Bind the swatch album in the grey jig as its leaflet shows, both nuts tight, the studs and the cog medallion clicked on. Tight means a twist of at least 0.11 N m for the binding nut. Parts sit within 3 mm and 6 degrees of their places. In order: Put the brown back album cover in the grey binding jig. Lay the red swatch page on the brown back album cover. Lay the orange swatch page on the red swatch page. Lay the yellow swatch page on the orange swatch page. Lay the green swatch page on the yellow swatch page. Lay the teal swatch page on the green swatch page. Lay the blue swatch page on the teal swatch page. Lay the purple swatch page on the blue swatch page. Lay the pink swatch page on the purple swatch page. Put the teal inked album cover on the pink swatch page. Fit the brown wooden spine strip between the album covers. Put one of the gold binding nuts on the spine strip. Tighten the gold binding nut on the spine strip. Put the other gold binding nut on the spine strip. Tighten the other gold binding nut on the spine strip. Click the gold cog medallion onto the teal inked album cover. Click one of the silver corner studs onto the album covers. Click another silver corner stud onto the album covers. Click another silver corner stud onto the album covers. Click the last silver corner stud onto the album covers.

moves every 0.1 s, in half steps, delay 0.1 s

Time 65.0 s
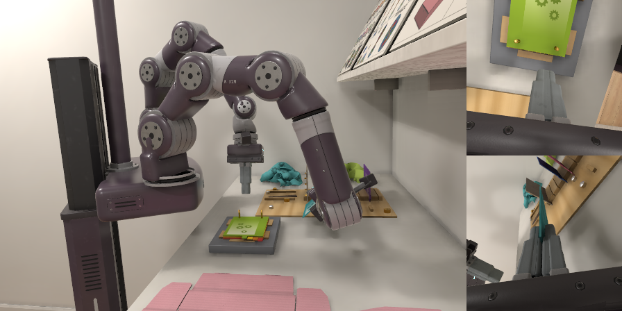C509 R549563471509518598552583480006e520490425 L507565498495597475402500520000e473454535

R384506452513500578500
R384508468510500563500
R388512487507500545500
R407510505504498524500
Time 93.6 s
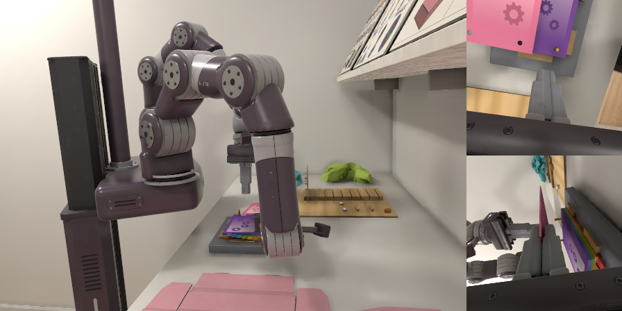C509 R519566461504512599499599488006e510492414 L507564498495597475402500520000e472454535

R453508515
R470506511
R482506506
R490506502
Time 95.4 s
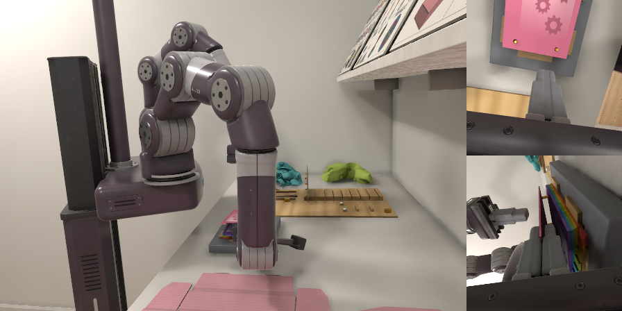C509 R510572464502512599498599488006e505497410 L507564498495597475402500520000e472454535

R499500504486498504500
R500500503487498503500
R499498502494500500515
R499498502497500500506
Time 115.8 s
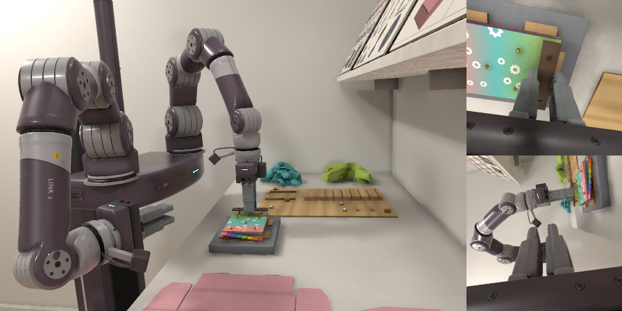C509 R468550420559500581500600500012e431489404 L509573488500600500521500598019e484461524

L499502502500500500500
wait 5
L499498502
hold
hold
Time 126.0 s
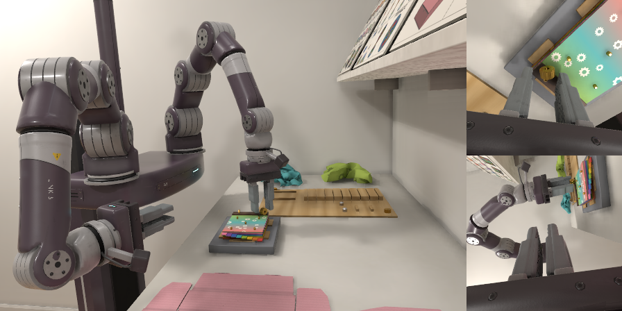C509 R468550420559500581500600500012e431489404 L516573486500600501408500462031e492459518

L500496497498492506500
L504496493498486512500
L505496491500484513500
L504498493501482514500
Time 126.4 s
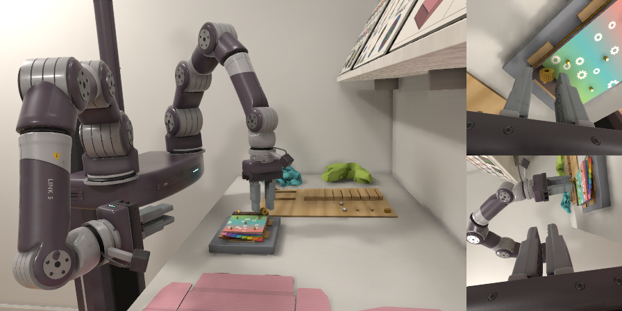C509 R468550420559500581500600500012e431489404 L517573485495600500411495456031e494459518

L502498491498482514500
L504498493498482514500
L504498493500482513500
L504500493500484513494
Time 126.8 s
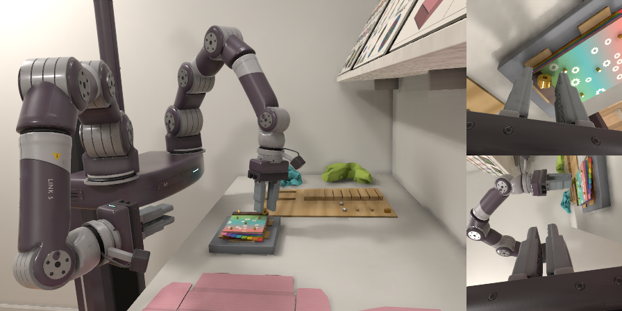C509 R468550420559500581500600500012e431489404 L518573483483599498419485443031e498462517

L501502496499490507500
L498506499
hold
hold
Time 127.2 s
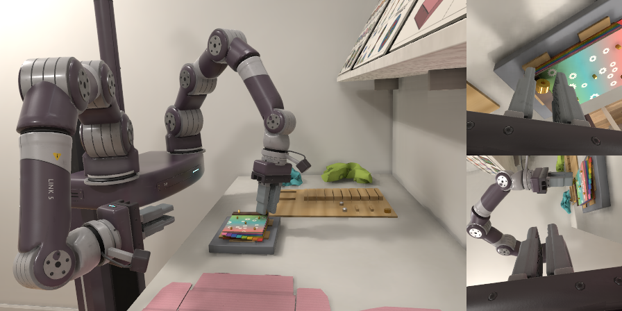C509 R468550420559500581500600500012e431489404 L518574482480598497423483439025e500464517

hold
L500498503500500500475
hold
hold
L497502503
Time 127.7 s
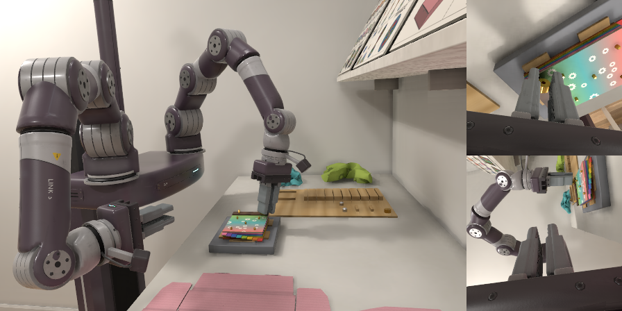C509 R468550420559500581500600500012e431489404 L518573482480598497423483439016e500464517

hold
hold
L499476502493504499500
L499450502483510496500
L509436511469518490500
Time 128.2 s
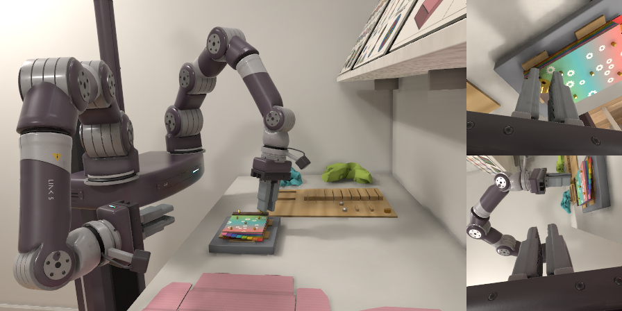C509 R468550419559500581500600500012e431489404 L519569481482598492420481443016e498460520

L522444524462524486500
L538476542462524483500
L547510555466522482500
L551524561467520480500
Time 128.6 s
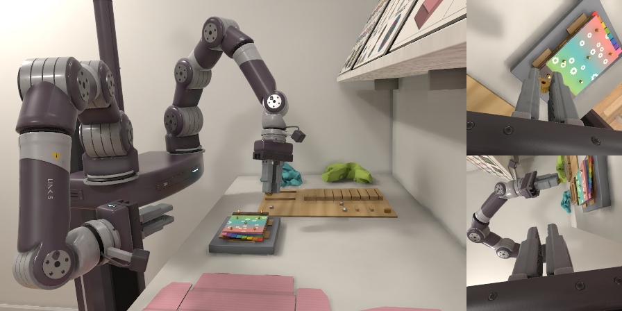C509 R468550420559500581500600500012e431489404 L524562488489595471411477460016e496454530

L549524562469520481500
L548524561469520481500
L549524562467520480500
L549524562466520479500
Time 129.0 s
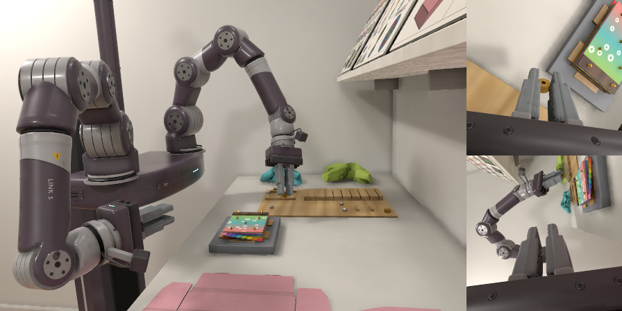C509 R468550420559500581500600500012e431490404 L537569502496585448403483481016e505460545

L546526557467518480500
L536532544470516480500
L524538531474514481500
L513532516482510485500
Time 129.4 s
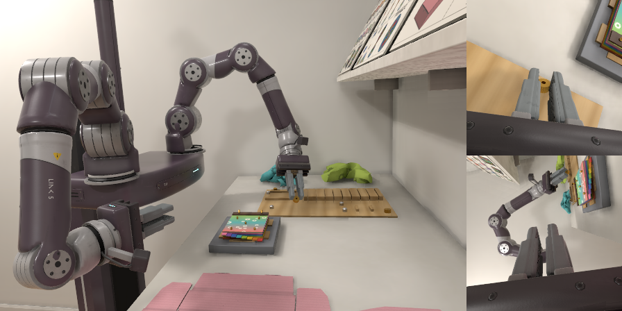C509 R468550420559500581500600500012e431490404 L544575511499573432400493495016e512469554

L503524505488506490500
L499516502492504494500
L497510500
hold
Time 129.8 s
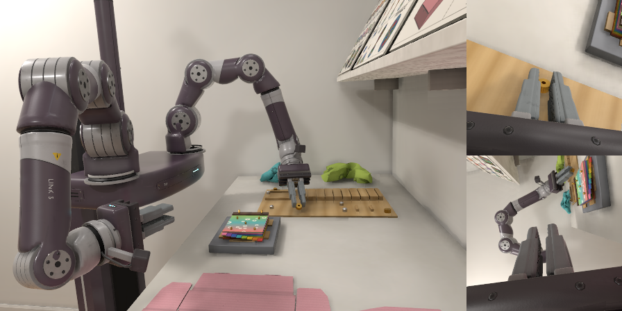C509 R468550420559500581500600500012e431490404 L545580513500567426400500499016e517477558

hold
hold
L499502502
L499506502498500499500
L499508502
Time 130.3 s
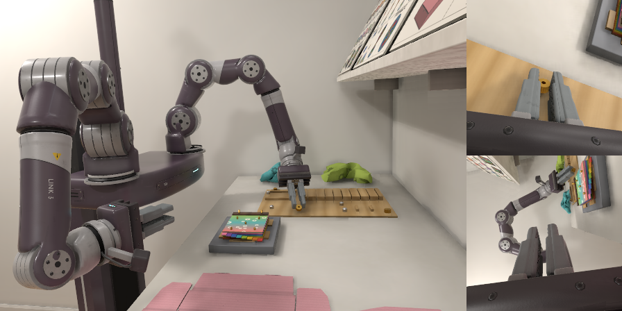C509 R468550420559500581500600500012e431490404 L545581512500567426400500499016e517478558

L499506502
hold
L499504502
hold
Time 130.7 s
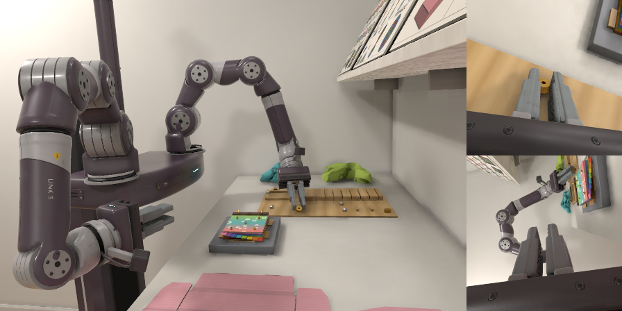C509 R468550420559500581500600500012e431490404 L545581512501566425400500500016e518480558

hold
L499504502502500501515
L499504502502500501514
hold
hold
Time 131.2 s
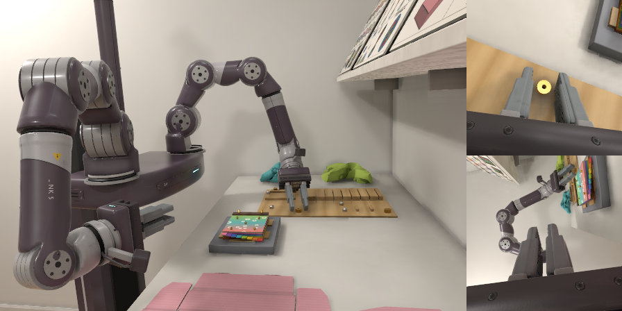C509 R468550420559500581500600500012e431490404 L546582512500567426400500500030e518480558

hold
hold
hold
L499492502513500500500
L499486502526498501500
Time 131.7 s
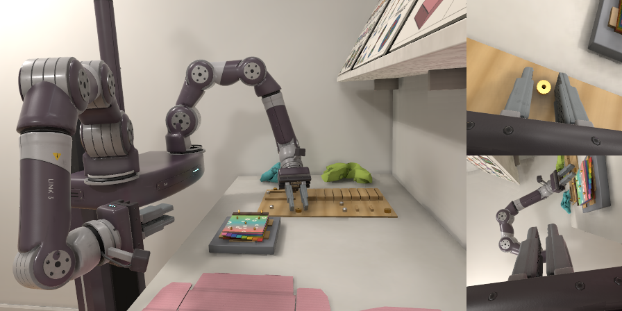C509 R468550420559500581500600500012e431490404 L545582512500567426400500500030e518480558

L499486502531496500500
L497492503531496500500
L497494503530498502500
L500494503528498500500
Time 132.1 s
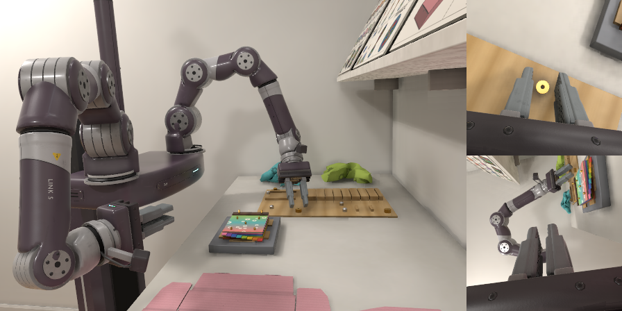C509 R468550420559500581500600500012e431490404 L545580512502582443400500497030e513470551

L500496503521498500500
L499496502516498500500
L497496503510498501500
L499498502506500500500
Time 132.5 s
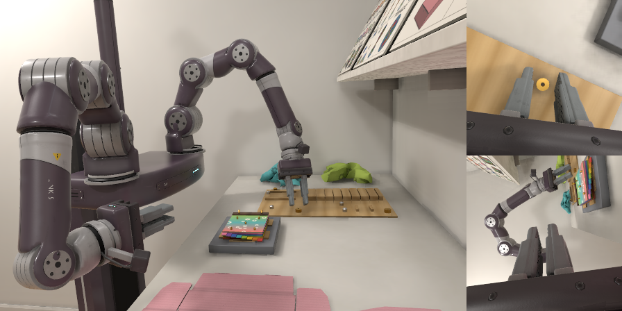C509 R468550420559500581500600500012e431490404 L545579512502589455400500495030e512467548

L499498502503500500500
hold
hold
hold
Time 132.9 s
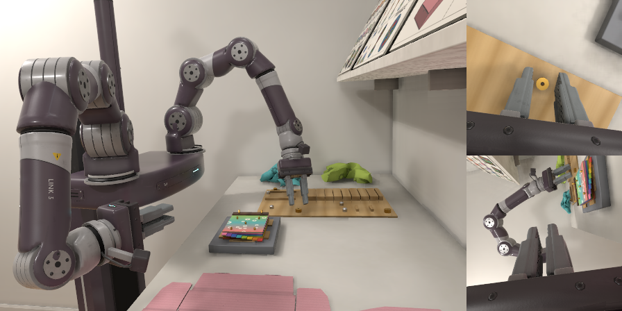C509 R468550420559500581500600500012e431490404 L545579512502591458400500495030e511466547

L499506502500500500503
L500512500
L500516500500500500495
L499516502
L497510503
